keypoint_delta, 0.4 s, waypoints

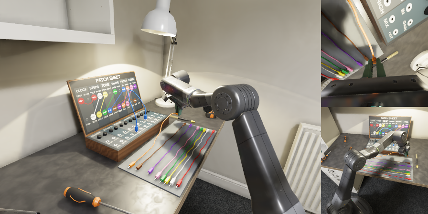R 120 351 910, 8 92 39, -57 -28 77, 10. Camera 1183, 2 33 94, 100 -5 0

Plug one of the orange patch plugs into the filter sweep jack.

R509494486424503482450507473
